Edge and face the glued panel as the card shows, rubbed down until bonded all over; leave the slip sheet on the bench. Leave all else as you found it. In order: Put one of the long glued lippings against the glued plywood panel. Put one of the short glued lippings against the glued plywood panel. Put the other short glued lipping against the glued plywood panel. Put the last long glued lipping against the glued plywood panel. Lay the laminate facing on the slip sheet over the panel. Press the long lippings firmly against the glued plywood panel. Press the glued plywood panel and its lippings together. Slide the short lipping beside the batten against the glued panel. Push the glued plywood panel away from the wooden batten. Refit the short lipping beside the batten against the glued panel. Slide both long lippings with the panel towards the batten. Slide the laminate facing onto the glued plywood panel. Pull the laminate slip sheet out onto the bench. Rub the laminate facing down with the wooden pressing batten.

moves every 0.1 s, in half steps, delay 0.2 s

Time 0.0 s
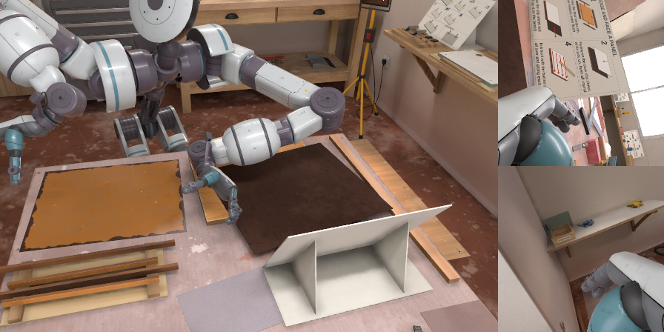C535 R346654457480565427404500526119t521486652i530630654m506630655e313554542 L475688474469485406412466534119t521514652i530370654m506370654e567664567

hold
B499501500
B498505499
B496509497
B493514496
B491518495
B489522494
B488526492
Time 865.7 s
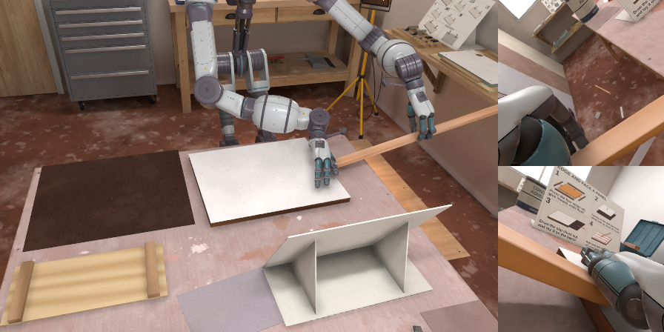C535 R573737565505590457481458411033t567630591i537677619m506689625e461684637 L662702598517599501471504596028t520468653i530419654m506419654e647662737

R396556483e428504502 L394504468
R387556472t501499501e421500501 L385506459
R385556466t500499501e420494502 L382506457
R385556466e422492503 L383506458
R386556468t500500501e423490505 L383504458
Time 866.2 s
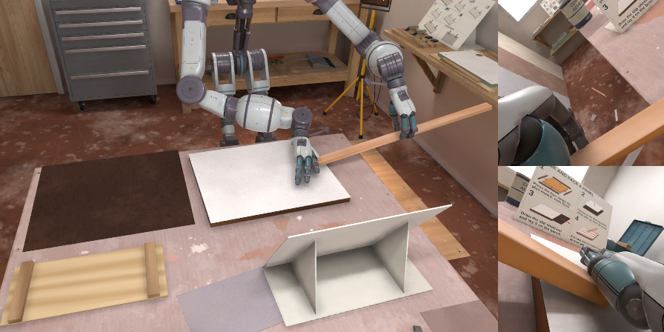C535 R551737563504589455481456412033t568630591i537677619m506689625e439682635 L640702595517598501471504596028t518468652i530420654m506419654e640670730

R386556468e426488506 L381506459
R385556466e428486509 L381504459
R383556467t499500500e429486511 L381504459t508472492
R383556467e432484513 L383502458
R383556467t499499501e435482514 L384504460
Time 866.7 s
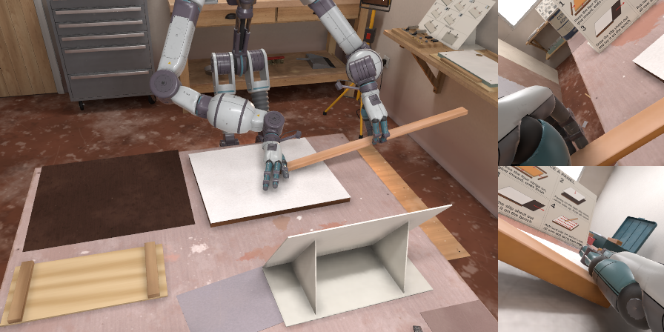C535 R523737555504589454482456412033t569630591i537677619m506689625e414675634 L612702586517599501471504596028t518468652i530420654m506419654e628679715

R384556469t500499501e440480516 L383502458
R384556469t500499501e443482517 L382504461
R384554469t500500501e446482518 L381502459
R384554469e449480518 L381504459
R383554467e452480521 L381502459
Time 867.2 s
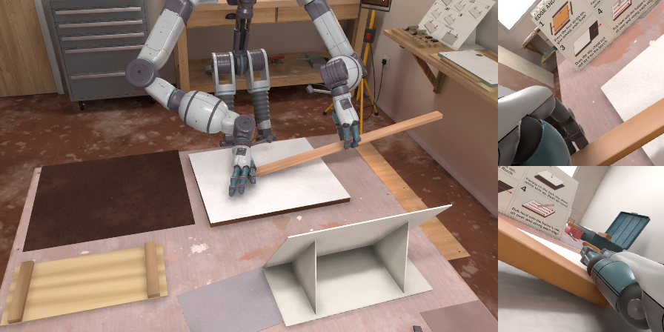C535 R495737546503589454481456412033t567630590i537677619m506689625e394665636 L585702578517599501471504596028t518468653i530420654m506419654e612685700

R384554469t499499501e457482521 L382502461t509471492
R389554475t498500501e461484521 L389504466
R401554485t497500501e468490521 L398502475
R428552505t500500501e478500523 L424500498
R458552527t500499501e490512524 L453502518
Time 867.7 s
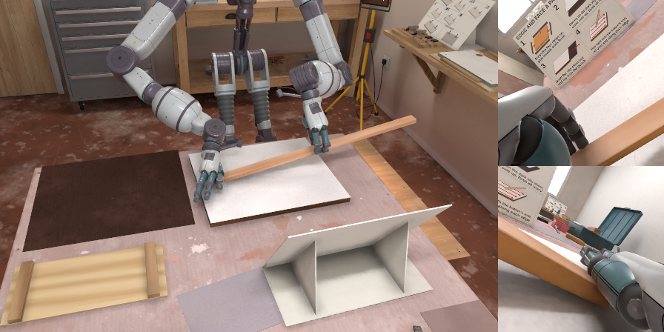C535 R466737538502589454482456412033t567630591i537677619m506689625e378655640 L555702569517599501471504596028t518468653i530420654m506419654e595688686

R495552541e508526519 L493502529
R529552546t500499501e526542511 L527502533
R567552546t501499501e549560503 L563500532
R595552542e571572496 L590500529
R608552540e585576493 L604500524
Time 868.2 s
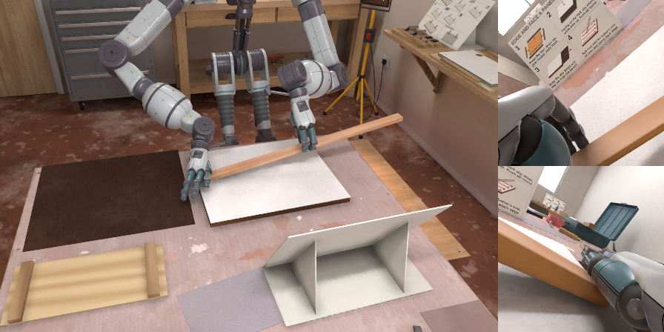C535 R468737546504589455481457412032t564630591i537677619m506689625e376655642 L557702578517599501472504596028t520468653i530420654m506419654e599689693

R608552537e591574492 L604502524
R606554537e596572492 L602502525
R606554537e601570494 L600500526
R606554537t503499500e605568496 L601500528
R606554537e608566499 L603502527
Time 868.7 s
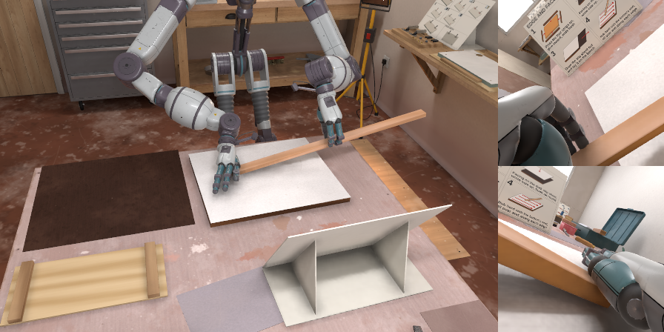C535 R496737554505589455481457412032t563631591i537677619m506689625e393667639 L585702586517599501472504596028t521468653i530420654m506419654e617685709

R607554538e611564500 L604504526
R606554537e616558501 L604502524
R606554537e617554503 L602502525
R606554537e621550506 L602500525
R606554537e623546509 L603504527
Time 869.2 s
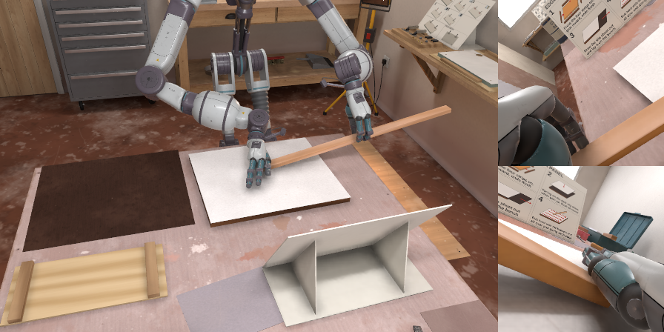C535 R520737562506589455481457412032t563631591i537677619m506689625e415678637 L610702594517599501472504596028t521468653i530420654m506419654e632677725

R607554536e626540510 L602500525
R606554537e627536514 L602502525
R607556538e628532515 L602504525
R606556537e630526519 L602504525
R603554536e628520520 L599502524
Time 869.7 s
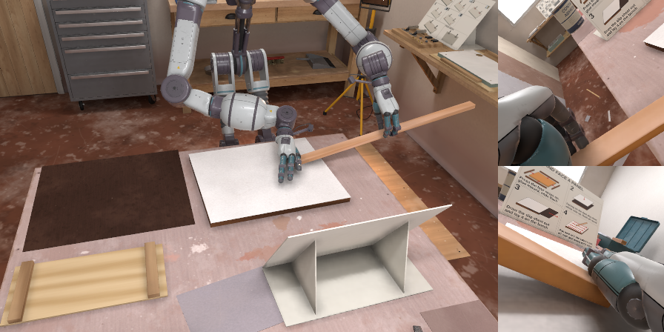C535 R548737570506589455481457412032t563631591i537677619m506689625e439685638 L637702602517599501472504596028t520468653i530420654m506419654e644666739

R584554530 L580500518
R559556521t504498501 L556504511
R530556514 L526504502
L507502496
Rt504499501
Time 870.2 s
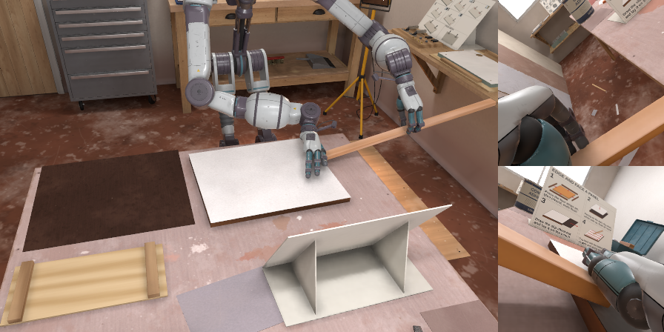C535 R569737577507589455481457412032t563631591i537677619m506689625e456687641 L658702609517599501472504596028t520468653i530420654m506419654e650658747

hold
Rt503499501 L497504495
R497554511t502498501 L495504503
R492554520 L490504512
R484554534t501499501 L482504521e506488524
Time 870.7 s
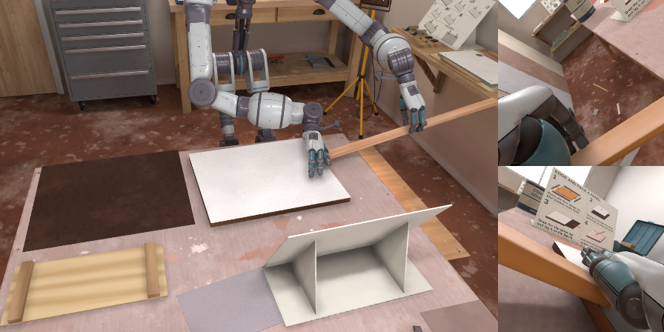C535 R569737577506589456481457412032t565630591i537677619m506689625e457687641 L658702609517599501472504596028t520468653i530420654m506419654e650658748

R472554542t501500500 L469502523
R447552528487500518500e472510511 L442502510
R419552505e445502502 L415502489
R396552483e428496500 L393504469
R386554470e420492499 L384504460t505472491m500509497
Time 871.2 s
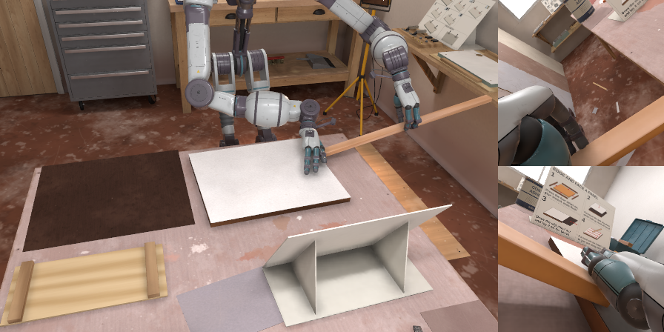C535 R562737583504590456481458411032t566631591i537677619m506689625e447688642 L652702615517598501471504596028t519468653i530420654m506419654e649659751

R386554465e419488500 L381506459
R386554465e422486503 L384506460
R385554466e423484505 L384504460
R385554466e424482506 L384504460
R383554467e425480508 L381504459
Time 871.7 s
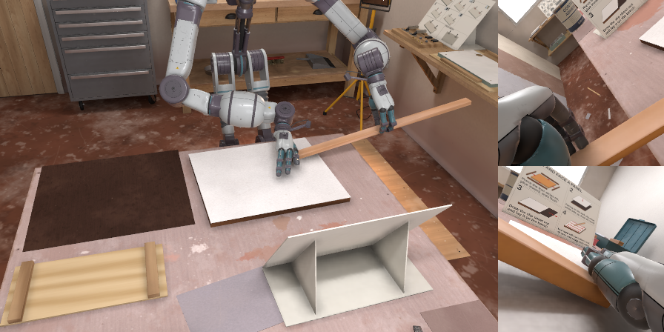C535 R532737574504589454482456412032t566631591i537677619m506689625e422682640 L622702605517599501471504596028t517468653i530420654m506419654e639672737

R383552467e427478512 L381502459
R383552467e430476513 L382502461
R385552466e434474512 L382502461
R385552466e438472515 L382504461
R385552466e441472518 L384502460
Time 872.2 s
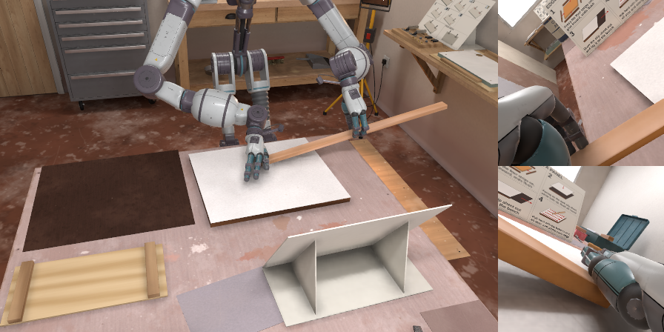C535 R507737567503589455482456412032t566631591i537677619m506689625e398672641 L596702598517599501471504596028t517468653i530420654m506419654e624683721

R383552467e444472518 L381500459t508472491
R384552469e447472519 L382502461
R384552469e451472519 L382502461
R384550469492500511500e456474519 L383502463
R389550475e461478521 L389502466
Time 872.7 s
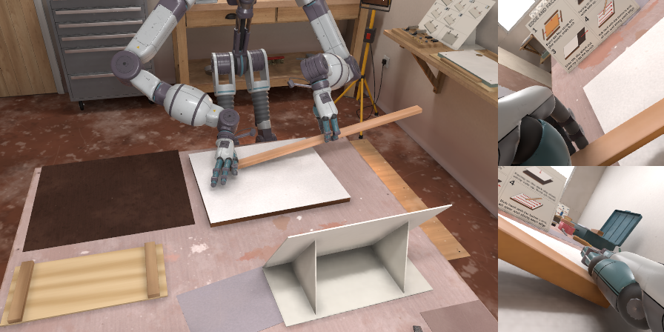C535 R480737558503589454482456412032t566630591i537677619m506689625e379659644 L569702589517599501471504596028t517468653i530420654m506419654e607689704

R400550483e468484521 L398500475
R428550505e480494522 L424500498
R458550527e491508521 L453500518
R497550540 L494500531
R529550546 L527500533
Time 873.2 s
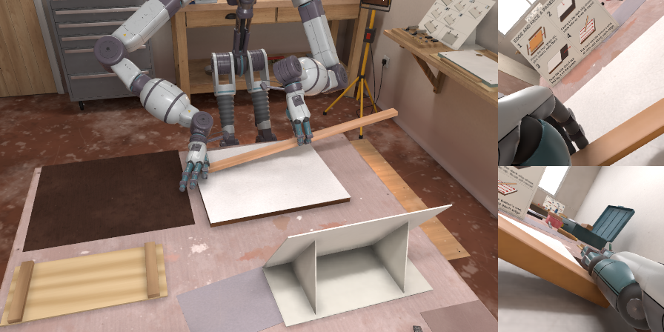C535 R458737554502589455482456412032t566630591i537677619m506689625e367649648 L547702586517599501472504596028t518468653i530420654m506419654e595692696

R566550547t500499501 L563498532
R591550542t501499501e571580494 L590498529
R604550538e584584487 L603502527
R606550534e592586490 L604502524
R605550535e596584494 L602500525
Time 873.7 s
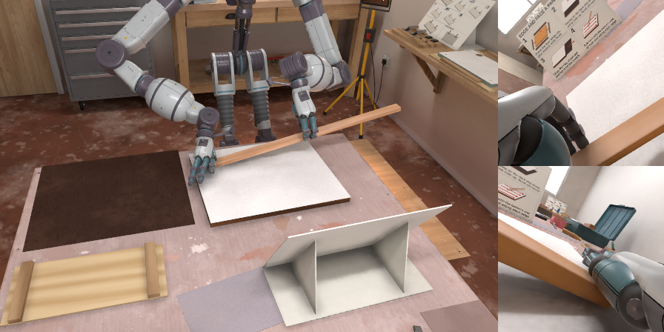C535 R471737564504589455481457412032t563631591i537677619m506689625e375658647 L561702595517599501472504596028t520468653i530420654m506419654e608691710

R604550538t503499501e601580494 L602498525
R604552538e606578495 L603500527
R605552535t503498501e610576498 L603500527
R605552535t504497501e613572499 L603502527
R605552535t505497501e616568501 L603502527
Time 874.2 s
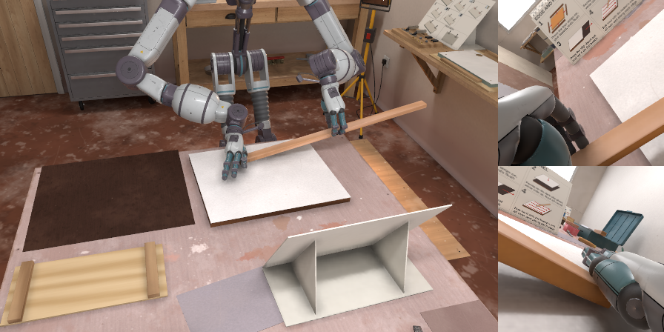C535 R502737573505589455482457412032t565631591i537677619m506689625e394672644 L591702604517599501472504596028t520468653i530420654m506419654e626683727

R605552535t505498501e620564504 L602502525
R607552536e623558505 L602500525
R607552536t504499500e625552508 L602502525
R606552537e626546510 L603502527
R606552537e626542512 L603502527
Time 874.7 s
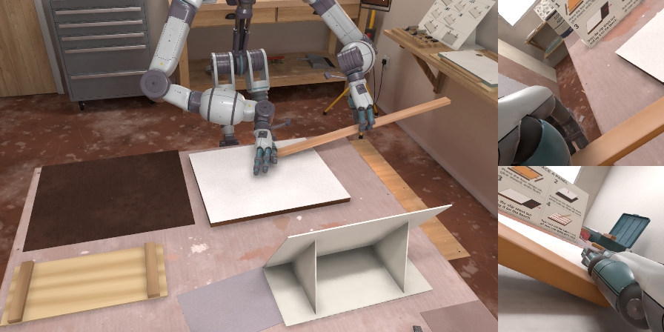C535 R530737581506589455481457412033t565630592i537677619m506689625e418684643 L619702613517599501472504596028t519468653i530420654m506419654e640670744

R606552537e628536515 L603502527
R606552537e629530517 L602500525
R602552534e628524518 L599500524
R581552529t504499500e608520520 L578502519
R557552522e586514517 L554502512
